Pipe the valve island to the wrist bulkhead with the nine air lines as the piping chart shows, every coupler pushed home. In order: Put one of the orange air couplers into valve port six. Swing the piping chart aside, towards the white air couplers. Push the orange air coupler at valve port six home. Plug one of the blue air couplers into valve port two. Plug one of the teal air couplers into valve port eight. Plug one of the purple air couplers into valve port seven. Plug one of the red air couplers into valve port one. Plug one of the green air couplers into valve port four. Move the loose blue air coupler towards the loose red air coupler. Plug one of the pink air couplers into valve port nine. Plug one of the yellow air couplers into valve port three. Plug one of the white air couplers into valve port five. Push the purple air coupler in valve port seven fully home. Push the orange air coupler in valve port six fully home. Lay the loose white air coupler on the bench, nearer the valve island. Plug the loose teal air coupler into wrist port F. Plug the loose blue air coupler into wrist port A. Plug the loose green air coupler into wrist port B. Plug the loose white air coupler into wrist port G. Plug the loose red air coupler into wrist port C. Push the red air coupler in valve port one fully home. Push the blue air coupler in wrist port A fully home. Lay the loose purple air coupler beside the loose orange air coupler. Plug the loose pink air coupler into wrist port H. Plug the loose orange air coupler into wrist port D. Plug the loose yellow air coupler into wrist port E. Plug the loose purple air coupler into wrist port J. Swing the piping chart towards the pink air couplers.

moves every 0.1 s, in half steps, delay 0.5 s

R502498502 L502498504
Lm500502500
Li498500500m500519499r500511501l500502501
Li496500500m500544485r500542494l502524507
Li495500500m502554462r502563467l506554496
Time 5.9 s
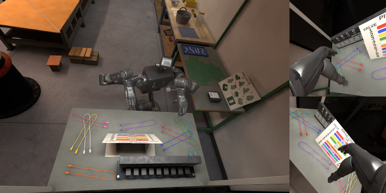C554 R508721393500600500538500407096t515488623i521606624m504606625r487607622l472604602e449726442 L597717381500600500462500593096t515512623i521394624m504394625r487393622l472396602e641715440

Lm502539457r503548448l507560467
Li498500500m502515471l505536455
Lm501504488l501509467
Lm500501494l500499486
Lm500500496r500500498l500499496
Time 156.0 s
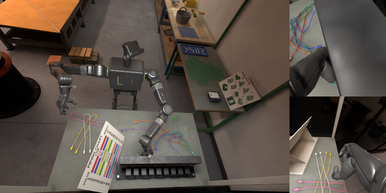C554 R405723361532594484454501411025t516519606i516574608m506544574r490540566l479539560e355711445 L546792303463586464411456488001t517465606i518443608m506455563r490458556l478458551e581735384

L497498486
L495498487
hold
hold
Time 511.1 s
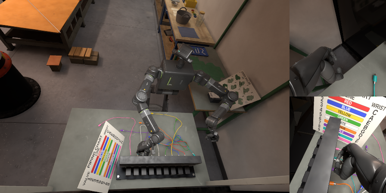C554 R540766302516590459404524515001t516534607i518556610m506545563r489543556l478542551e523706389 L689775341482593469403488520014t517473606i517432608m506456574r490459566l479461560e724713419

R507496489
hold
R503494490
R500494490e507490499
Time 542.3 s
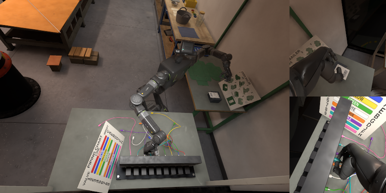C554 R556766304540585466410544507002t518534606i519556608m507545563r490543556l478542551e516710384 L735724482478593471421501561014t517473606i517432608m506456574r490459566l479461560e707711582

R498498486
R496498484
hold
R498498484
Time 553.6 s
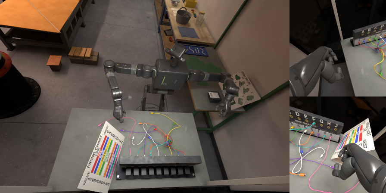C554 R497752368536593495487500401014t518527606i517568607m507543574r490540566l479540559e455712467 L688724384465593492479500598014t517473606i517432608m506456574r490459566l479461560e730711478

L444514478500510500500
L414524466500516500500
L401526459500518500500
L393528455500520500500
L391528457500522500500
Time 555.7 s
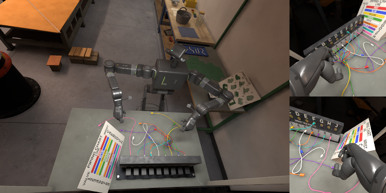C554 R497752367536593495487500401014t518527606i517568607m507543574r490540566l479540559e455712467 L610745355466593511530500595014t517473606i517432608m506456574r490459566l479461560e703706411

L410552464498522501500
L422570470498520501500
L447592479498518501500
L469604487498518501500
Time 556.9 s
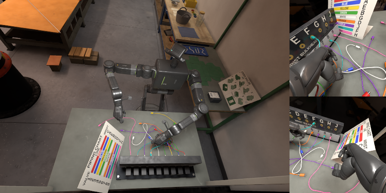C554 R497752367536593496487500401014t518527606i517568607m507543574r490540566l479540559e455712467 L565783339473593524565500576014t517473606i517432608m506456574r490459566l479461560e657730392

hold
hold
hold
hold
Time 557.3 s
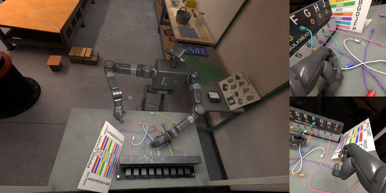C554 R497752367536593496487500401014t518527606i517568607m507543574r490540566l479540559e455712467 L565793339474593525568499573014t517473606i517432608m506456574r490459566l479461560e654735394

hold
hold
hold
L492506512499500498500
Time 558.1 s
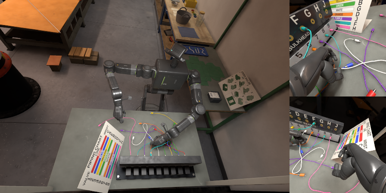C554 R497752367536593496487500401014t518527606i517568607m507543574r490540566l479540559e455712467 L565793339474593524568500573014t517473606i517432608m506456574r490459566l479461560e655735394

L491530515
L498524504
L501518502
hold
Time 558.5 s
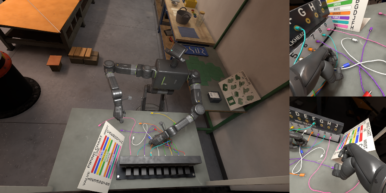C554 R497752367536593496487500401014t518527606i517568607m507543574r490540566l479540559e455712467 L562796343475594523568500573014t517473606i517432608m506456574r490459566l479461560e654736394

L501500502
hold
hold
hold
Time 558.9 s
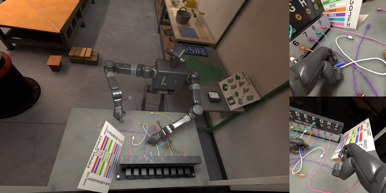C554 R497752367536593495487500401014t518527606i517568607m507543574r490540566l479540559e455712467 L559802347476595522568500573014t517473606i517432608m506456574r490459566l479461560e652739395

hold
L504498502
hold
hold
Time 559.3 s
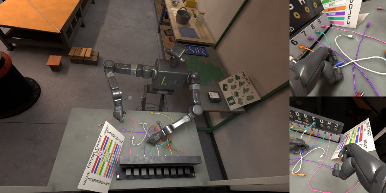C554 R497752367536593495487500401014t518527606i517568607m507543574r490540566l479540559e455712467 L559803347476595522568500573014t517473606i517432608m506456574r490459566l479461560e652740395

hold
Lt500498500i500503500
Lt500495500i500505500
Li500505500
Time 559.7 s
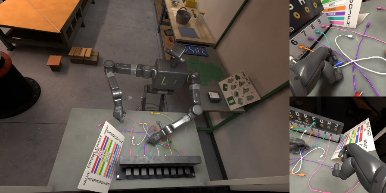C554 R497752367536593496487500401014t518527606i517568607m507543574r490540566l479540559e455712467 L559803347476595522568500573014t517473606i517432608m506456574r490459566l479461560e652740395

Li501505500
Li501505500
Lt500498500i500503500
Lt500497500i500500499
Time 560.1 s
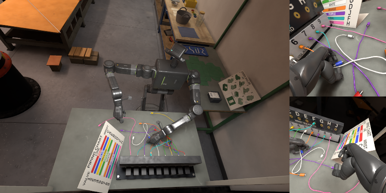C554 R497752367536593496487500401014t518527606i517568607m507543574r490540566l479540559e455712467 L559803347476595521568500573013t518472606i517434608m506456574r490459566l479461560e652740395

Lt500496500i500499499
Lt500496500
Lt501496500
Lt501496499
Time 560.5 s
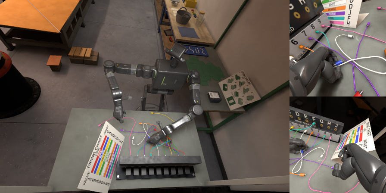C554 R497752367536593496487500401014t518527606i517568607m507543574r490540566l479540559e455712467 L559803347476595521568500573006t517469606i518439608m506456574r490459566l479461560e652740395

hold
Li500501500
Lt500497499
hold
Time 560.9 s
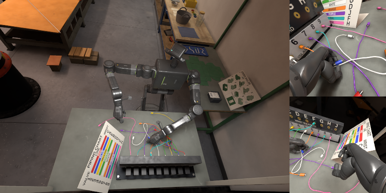C554 R497752367536593496487500401014t518527606i517568607m507543574r490540566l479540559e455712467 L559803347476595522568500573005t517467607i518437608m506456574r490459566l479461560e652740395

Lt500499498i500503498
Lt501494496i501508496m500500498r500500498l500500498
Lt502488492i502513493m500500497r500500497l500500497
Lt503485491i503515492m500500497r500500497
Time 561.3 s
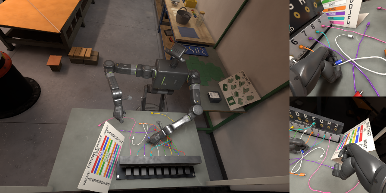C554 R497752367536593496487500401014t518527606i517568607m507543574r490540566l479540559e455712467 L559803347476595522568500573004t517466607i518437608m506456574r490459566l479461560e652740395

Lt502487493m500500497r500500497l501500497
Li502510495m500500497r500500497
L501494502t501489495m500500497r500500497l501499498
L501488502t501489494i502510495m500500497r500500497l500500498
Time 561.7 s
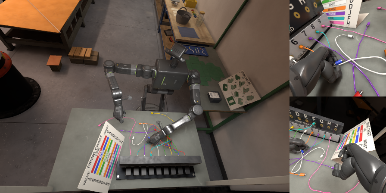C554 R497752367536593496487500401014t518527606i517568607m507543574r490540566l479540559e455712467 L559803347476595522568500573002t517465606i518440606m506456573r490459565l479461558e652740395

L501478502t501488494i502512494m500500497l500500498
L501470502t501487493r500499497l500500498
L501460502i503513492m500499498l500499498e502474490
L501458502t502486492e505470491
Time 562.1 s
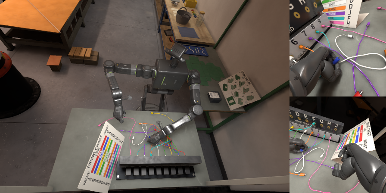C554 R497752367536593496487500401014t518527606i517568607m507543574r490540566l479540559e455712467 L559803347476595521568500573000t519459604i519445605m506456567r490460561l479461555e652740395

L503468503t502486491i503514491r499499499l500499499
hold
Lt501489494i502511494r500498499l500499499
Lt500494497i501506497
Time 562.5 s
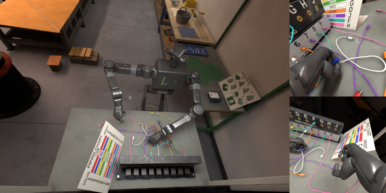C554 R497752367536593496487500401014t518527606i517568607m507543574r490540566l479540559e455712467 L559799347476595521568501573000t518458605i519445607m506456564r490459557l479460552e653738394

hold
Lt500493496i500507496
hold
Lt501492496i502508496
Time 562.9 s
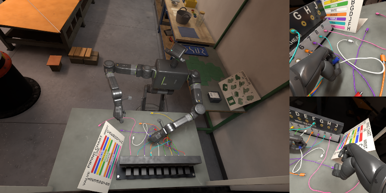C554 R497752367536593496487500401014t518527606i517568607m507543574r490540566l479540559e455712467 L559794347476595521568500573000t518458605i519446607m506455562r490458556l478459551e654734393

Lt501492495i502508495
Li502509495
Lt500491495
L503496500t500493495i500507495m500501501r499500501l500500501
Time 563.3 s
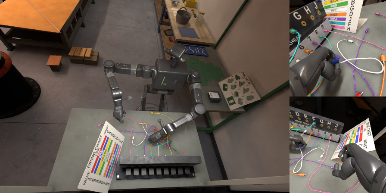C554 R497752367536593496487500401014t518527606i517568607m507543574r490540566l479540559e455712467 L559794347476595522568500573000t518459606i519445608m506455562r490457556l478458550e654734393

L505496496t499502499i499500497m500501505r499500503l500500503
L508494494t498511500i498491499m500501508r500502507l501502507
L509494492t499513500i498487500m500501509r500503508l501502504
L512492493t499512501i498488500m500500508l500501502
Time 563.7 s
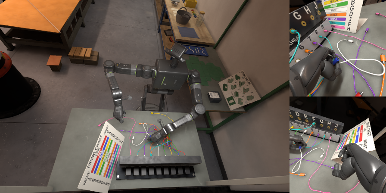C554 R497752367536593495487500401014t518527606i517568607m507543574r490540566l479540559e455712467 L559794347476595522568500573000t519459606i521446608m506455562r490457556l478458550e654734393

L511492491i498493499m500500506r500501503l500500502
L511492491i499498500m500500502r500500502
L511492491i500501500
L512492493l500500501
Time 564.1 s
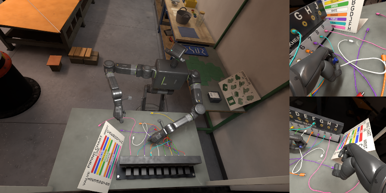C554 R497752367536593495487500401014t518527606i517568607m507543574r490540566l479540559e455712467 L560794346476595522568500573003t518465606i519439608m506456568r490458561l478460555e654734393

L511492491499500498500
L509494492l501500501
L509492492
L511494494
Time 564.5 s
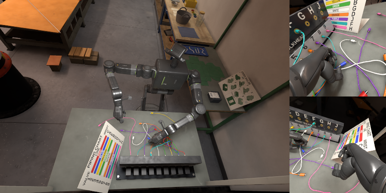C554 R497752367536593496487500401014t518527606i517568607m507543574r490540566l479540559e455712467 L562793344476595522568500573015t517474607i517431607m506456575r490460566l478460558e655734393

L511494494l500501501
hold
hold
hold
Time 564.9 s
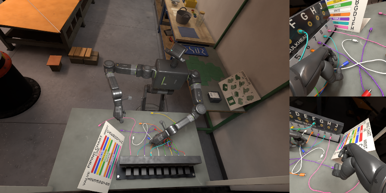C554 R497752367536593496487500401014t518527606i517568607m507543574r490540566l479540559e455712467 L563792342477595521568500573015t517474607i517432607m506457575r490460566l479460559e656733393

L503468500501498502500
L503438500501496502500
L503404500501494502500
L503392503503494500500e510438490
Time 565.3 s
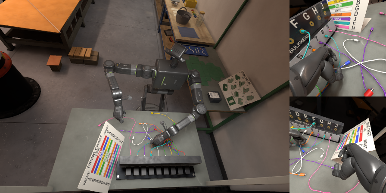C554 R497752367536593496487500401014t518527606i517568607m507543574r490540566l479540559e455712467 L565791341477595521568500573015t517474607i517432607m506457575r490460566l478461560e656733393

L501382502501494502500e508432491
L502390499503494503500e505438493
L501436494503494503500
L501494492504494502500
L501554494
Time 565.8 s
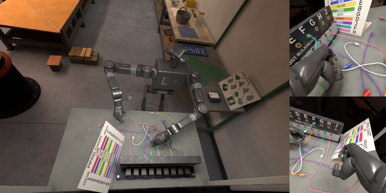C554 R497752367536593496487500401014t518527606i517568607m507543574r490540566l479540559e455712467 L565782341476595521566500575015t517474607i517432607m506457575r490460566l478461560e658728392

L502592496501496502500
L503614500501496502500
L503612503500494503500e489558509
L503592503e489546509
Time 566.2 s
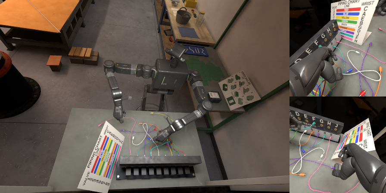C554 R497752367536593496487500401014t518527606i517568607m507543574r490540566l479540559e455711467 L565762340474594521563500578015t517474607i517432607m506457575r490460566l478461560e660717391

L503568503498496501500e489534506
L501538502
hold
L501498502500500500500
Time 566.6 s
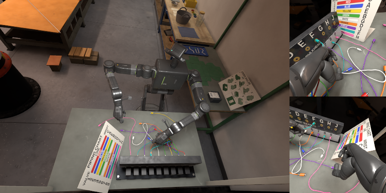C554 R497752367536593496487500401014t518527606i517568607m507543574r490540566l479540559e455712467 L565777339473594522561499579015t517474607i517432607m506457575r490460566l478461560e658725392

hold
hold
hold
L503498500
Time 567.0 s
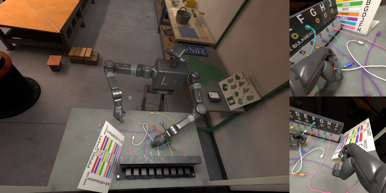C554 R497752367536593496487500401014t518527606i517568607m507543574r490540566l479540559e455712467 L565792339471593522559500581015t517474607i517432607m506457575r490460566l478461560e657733393

hold
hold
L490508510
L479518519
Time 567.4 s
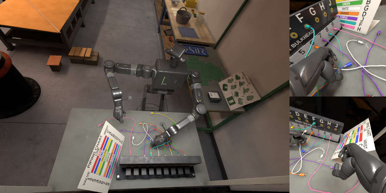C554 R497752367536593495487500401014t518527606i517568607m507543574r490540566l479540559e455712467 L564792339471593522559499581015t517474607i517432607m506457575r490460566l478461560e656733393

L468530528498498501500
L467534526
L476536522500498500500
L489532512
L498524504
L501518502
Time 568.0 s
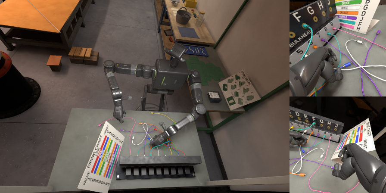C554 R497752367536593496487500401014t518527606i517568607m507543574r490540566l479540559e455712467 L563794341471593522559499581015t517474607i517432607m506457575r490460566l478461560e655734393

hold
hold
hold
hold
